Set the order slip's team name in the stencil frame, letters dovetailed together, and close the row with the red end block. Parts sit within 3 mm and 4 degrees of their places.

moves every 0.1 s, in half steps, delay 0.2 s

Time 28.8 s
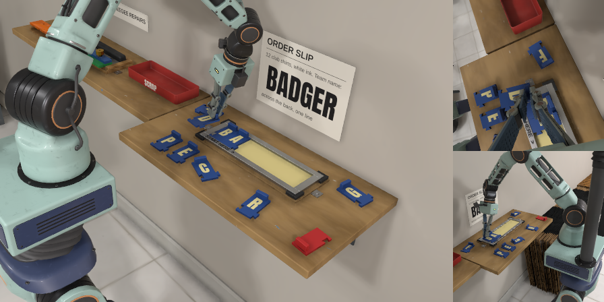C534 R506668546477595522580505560009e460548500

R588504445497492503500
R580510451497492503500
R567516458498492501500
R544524472498494499500
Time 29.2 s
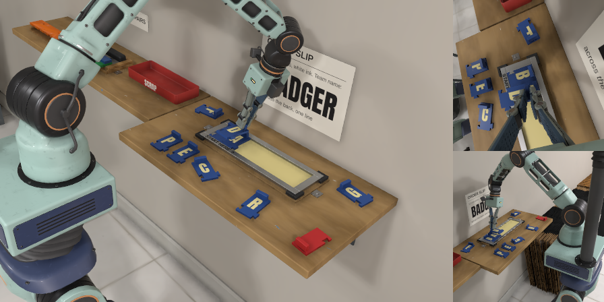C534 R526668534473594519575509566009e474556498

R524526484
R510516495500500500500
hold
R500500500
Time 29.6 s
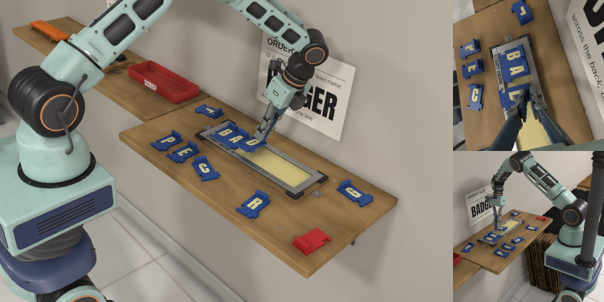C534 R536673527471594516572511569009e482564497

hold
R497502503
R490512512
R481520521
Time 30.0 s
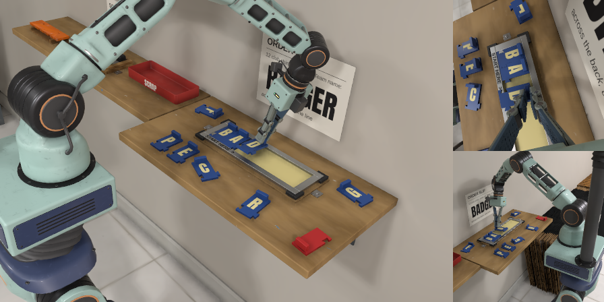C534 R536674527471594516572511569009e483564497

R484518524
R492510520
R497504511
R496500507502500499500
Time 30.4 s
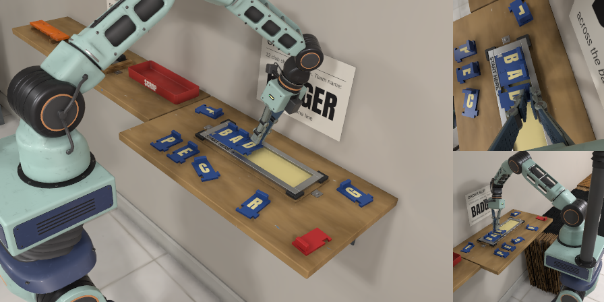C534 R534677530471594516572511569009e482565499

R494500505506500495500
R495500503509500492500
R496500501509500492500
R496502501508500494500
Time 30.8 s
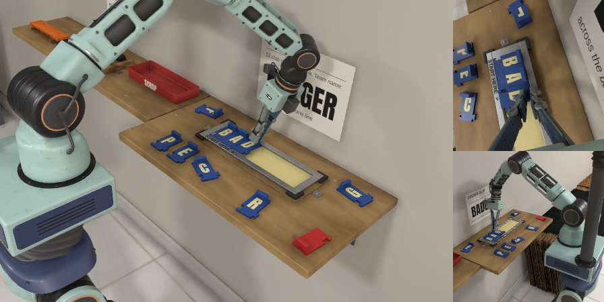C534 R533677532472594518572508569009e481564499

R498506501507500496500
R498508501505500497500
R498510501502500499500
hold
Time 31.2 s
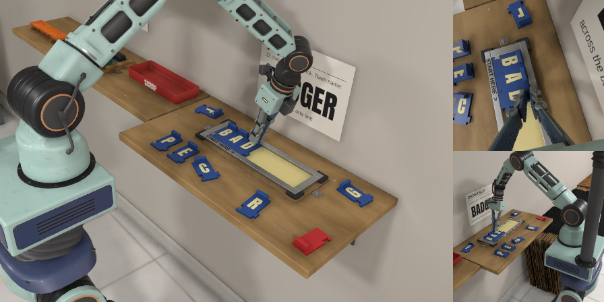C534 R533677531478595523572500569009e479560497

hold
R498510501502500501515
hold
hold
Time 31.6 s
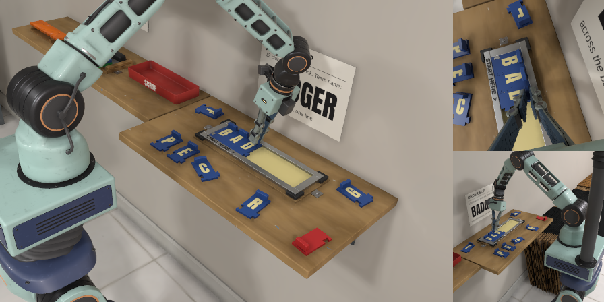C534 R533677531479595523572499569009e479560497

hold
R499504502
R499484502499502502500
R502464499500508500500
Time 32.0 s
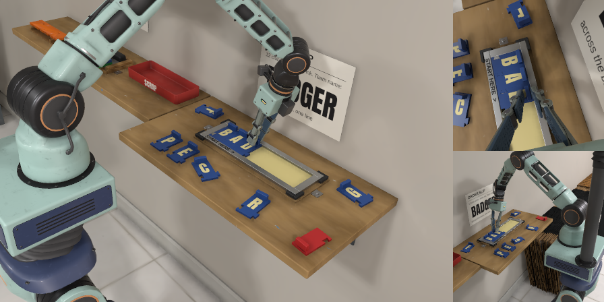C534 R532678532479595524572498569023e479560496

R523454480500526500500
R541460460501544502500
R558478446501556502500
R564494440502562501500
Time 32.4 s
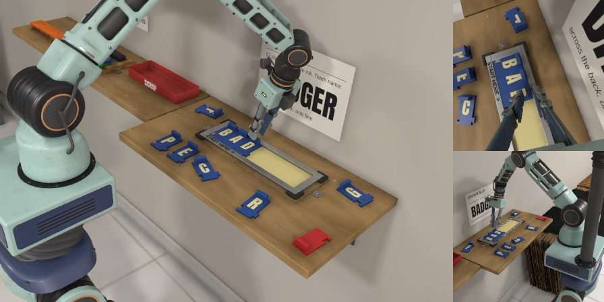C534 R534672530481595526578499562024e477556494

R567500439502564501500
R567500437502566501500
R570502435502566501500
R569502437502566499500
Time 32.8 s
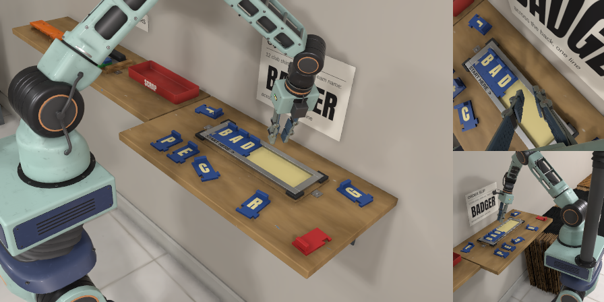C534 R547669518493594534598499522024e479554489

R567502437502566499500
R567500437501566498500
R567500439501564498500
R565502442501562498500
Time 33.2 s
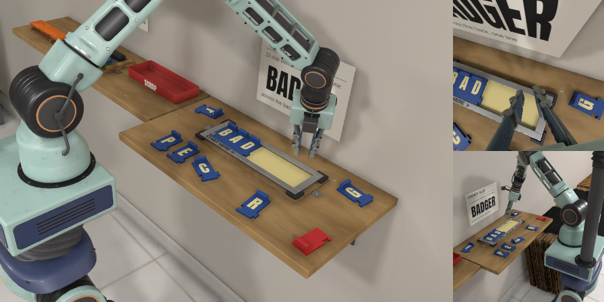C534 R562669503510593535596500472024e483555485

R560508447501556498500
R550512459501546498500
R537520476501534498500
R524524489499522498500
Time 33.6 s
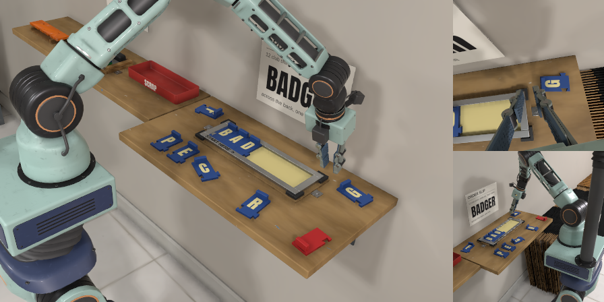C534 R576670490525593528574500432024e485558486

R513516500499512498500
R504506501
hold
hold
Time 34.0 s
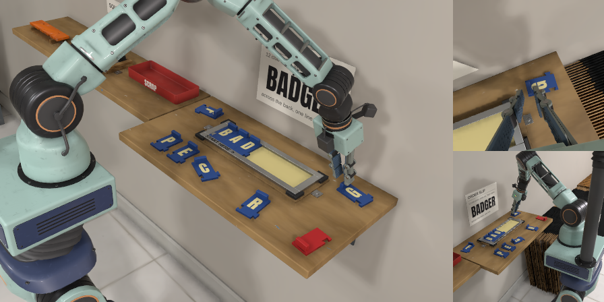C534 R582674487530593523560500420024e488562488

R506508502
R510518503
R510524503
R507520504
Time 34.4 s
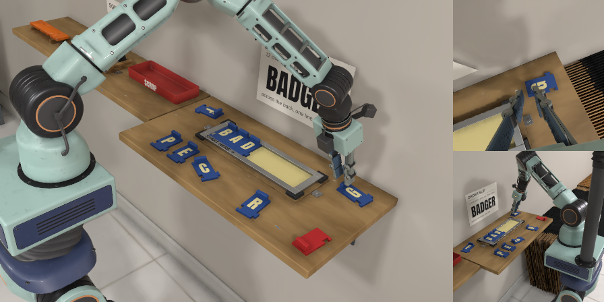C534 R583675487531592522559500420024e489564488

R505514504
R504508501
hold
hold
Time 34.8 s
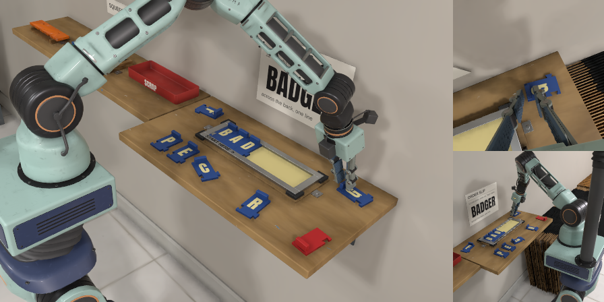C534 R584679488531592522560500420024e490566488

R498500499500500500476
hold
hold
hold
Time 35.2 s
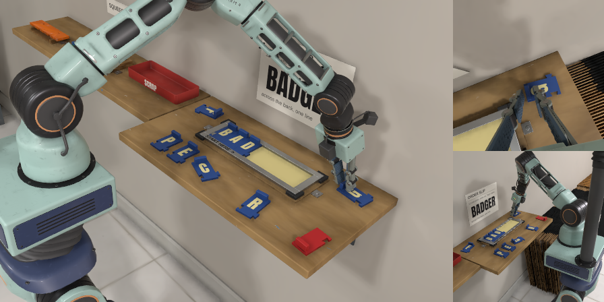C534 R584679488531592522559500420021e491566488

hold
hold
hold
hold
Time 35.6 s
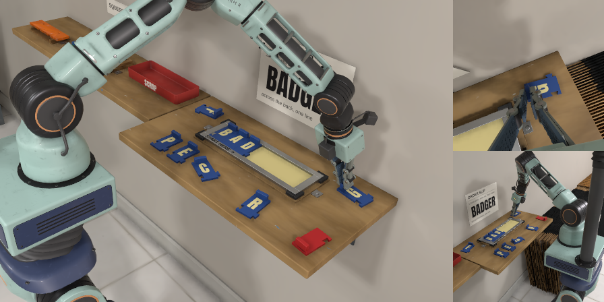C534 R584679488531592522559500420009e491566488

R500478500
R497456503500506500500
R475448520498526499500
R452458540496546499500
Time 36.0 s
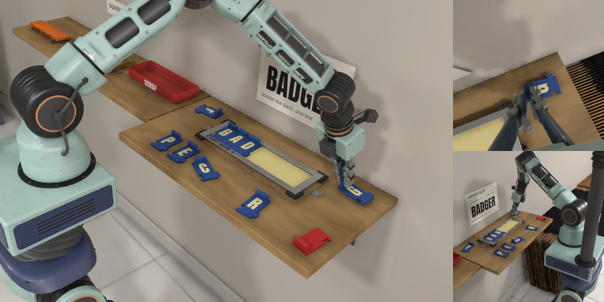C534 R584676488531592522559500419009e490566488

R436476554494560498500
R431490556494566498500
R428498558494568500500
R428498560494568500500
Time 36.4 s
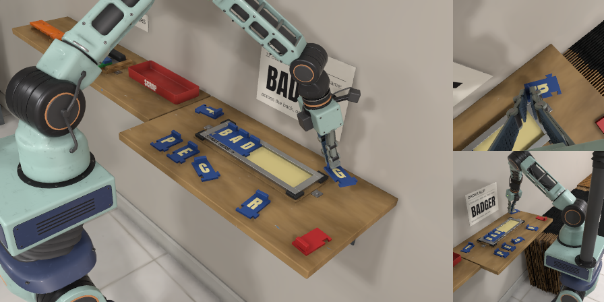C534 R573669497537592509527498404009e475559500

R428498560492568500500
R428498560492566500500
R428500560494566500500
R429504556496564501500
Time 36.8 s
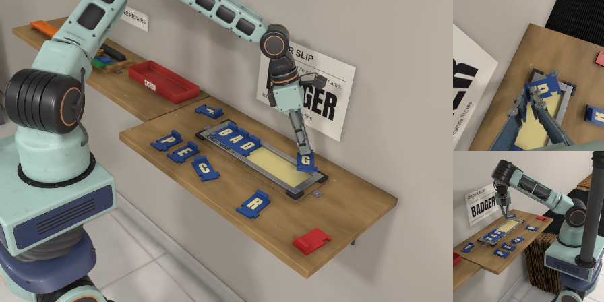C534 R558668509535592486478494403009e453570522

R437512550495558503500
R448520541497548503500
R467528526499534504500
R484530512499520502500
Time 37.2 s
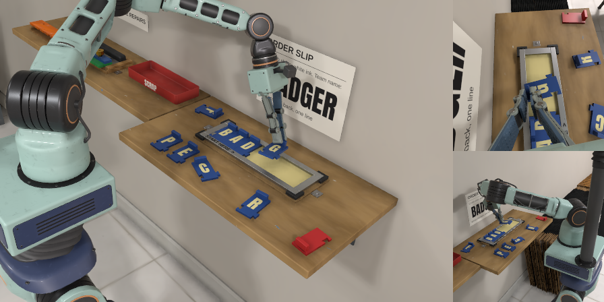C534 R543670521524592469438490422009e441585533

R495520503
hold
hold
R500500500
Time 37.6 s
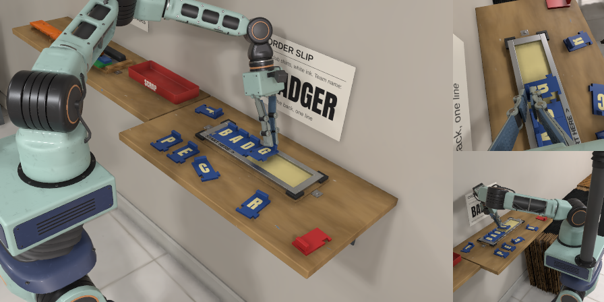C534 R540675524519592466428489431009e441592535

R499502502
R494508507
R488512511
R489510515
R495506515
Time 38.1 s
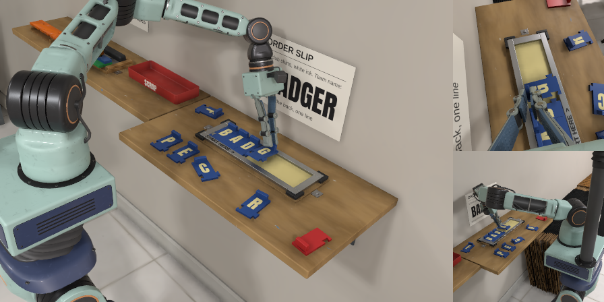C534 R540675524519592466429489431009e441592535

R497504511502500501500
R495502509
R496502507506500495500
R497502503509500492500
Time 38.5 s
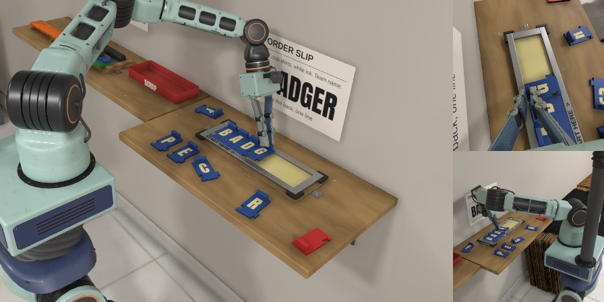C534 R538677527519592466428489431009e440593536

R497502503511498491500
R497502503509500492500
R499504502506500495500
R499508502505500497500
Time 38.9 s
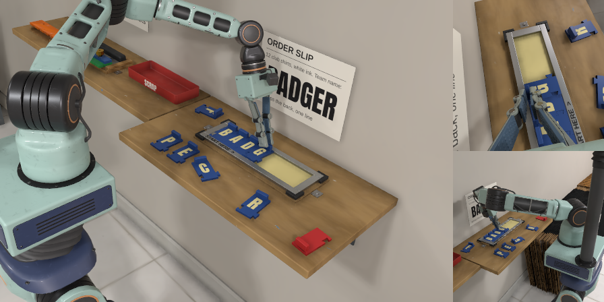C534 R537677527524593471428496431009e436591536

hold
R499506504502500499500
hold
hold
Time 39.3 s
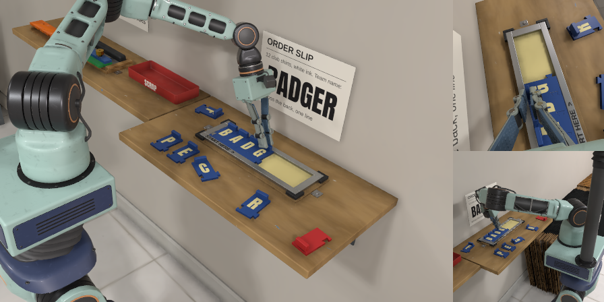C534 R537678526526593473428500431009e434590536

R499506504500500500515
hold
hold
hold
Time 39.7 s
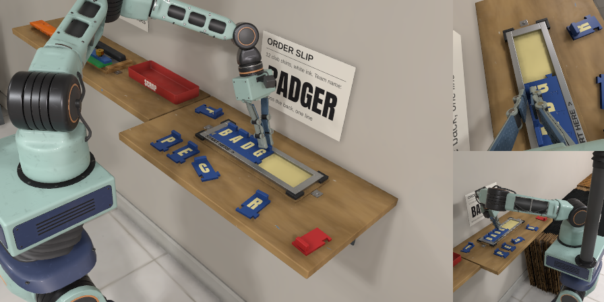C534 R537678527526593473428500431013e434591536

hold
hold
R501490498
R501470498
R484456499502500501500
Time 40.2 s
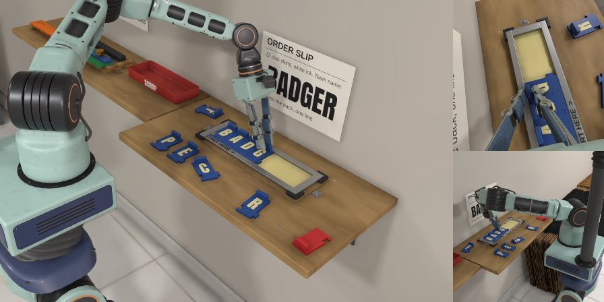C534 R537678527526593473428501431023e434591536

R454456501
R426468503501500502500
R407484503503500505500
R401496502
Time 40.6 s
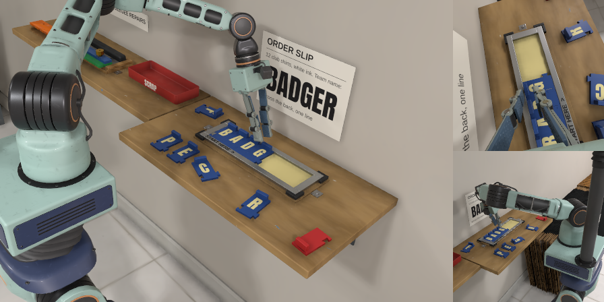C534 R533671527526593475428501431024e429585535

R399500501501500504500
R401500502501500504500
R404502500503502505500
R410506500503502505500
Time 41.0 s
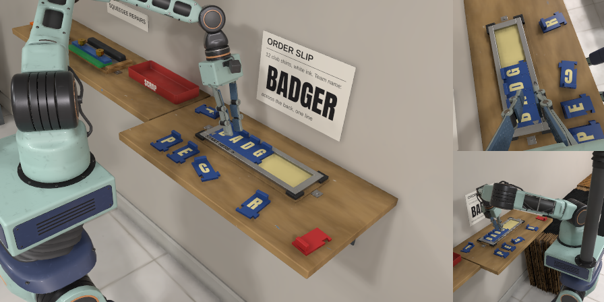C534 R511669528524594477428501430024e410579532

R421510499e438496477
R442516499501500504500e457502485
R466522496
R485522495
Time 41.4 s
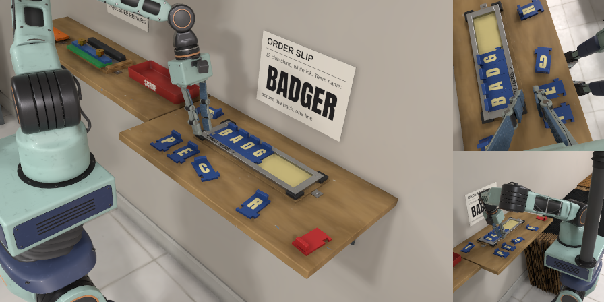C534 R492670528522595478428501431024e394576526

hold
R498502499
hold
hold
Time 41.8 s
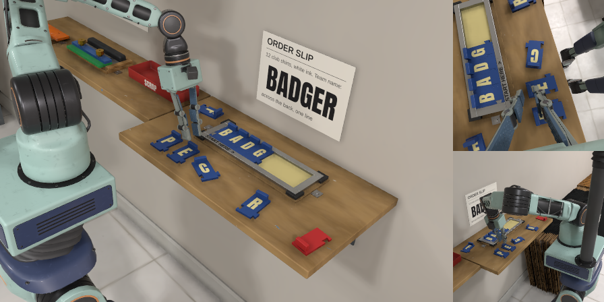C534 R487673527520596479428500431024e391577525

R500514500
R500528500
R501530496
R503524497
R503514497
